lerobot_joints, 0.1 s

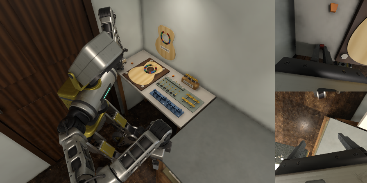R joints 106 45 -90 103 -76 99 -121, 428 -183 221, 0 0 -100, 0 100 0, 110. L joints 28 136 -121 120 -25 11 -31, -60 511 6, 0 0 -100, 84 -55 0, 13. Torso joints 354. Base. Camera 476 -446 950, -26 60 -76, 95 31 -8
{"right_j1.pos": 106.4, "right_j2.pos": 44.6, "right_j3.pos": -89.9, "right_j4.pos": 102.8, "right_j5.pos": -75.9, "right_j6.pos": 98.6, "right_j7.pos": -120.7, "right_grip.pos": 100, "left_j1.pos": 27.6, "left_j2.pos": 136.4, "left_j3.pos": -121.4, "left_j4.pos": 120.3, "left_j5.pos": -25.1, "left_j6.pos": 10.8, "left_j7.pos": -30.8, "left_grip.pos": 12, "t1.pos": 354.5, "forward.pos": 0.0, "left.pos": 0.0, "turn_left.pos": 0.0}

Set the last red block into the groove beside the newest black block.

{"right_j1.pos": 106.4, "right_j2.pos": 44.6, "right_j3.pos": -90.0, "right_j4.pos": 102.9, "right_j5.pos": -75.9, "right_j6.pos": 98.6, "right_j7.pos": -120.7, "right_grip.pos": 100, "left_j1.pos": 27.2, "left_j2.pos": 137.1, "left_j3.pos": -121.1, "left_j4.pos": 120.6, "left_j5.pos": -25.1, "left_j6.pos": 11.3, "left_j7.pos": -30.8, "left_grip.pos": 0, "t1.pos": 354.6, "forward.pos": 0.0, "left.pos": 0.0, "turn_left.pos": 0.0}
